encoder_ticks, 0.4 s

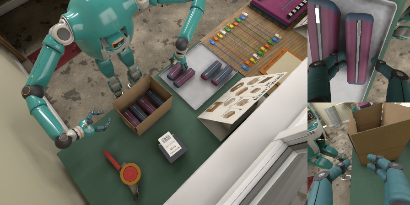R joints 64 71 -38 71 138 -92 9, 499 -271 155, -21 84 -50, 97 14 -19, 40, tips 0 -29 145, 12 28 147, -12 28 146. L joints 81 83 -74 122 82 -73 77, 410 285 34, 0 0 -100, -96 -30 0, 59, tips 0 39 145, 12 -37 146, -12 -37 146. Torso joints 418. Base. Camera 908 -199 1096, -33 19 -93, 54 84 -2
2777,2854,1615,2858,3618,1004,2156,40,0,-29,145,12,28,147,-12,28,146,2967,2997,1210,3437,2980,1223,2921,59,0,39,145,12,-37,146,-12,-37,146,418,0,0,2048

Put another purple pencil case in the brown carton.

2777,2854,1615,2858,3618,1004,2156,40,0,-29,145,12,28,146,-12,28,146,2967,2997,1210,3434,2981,1223,2918,44,0,31,145,12,-29,146,-12,-29,147,418,0,0,2048
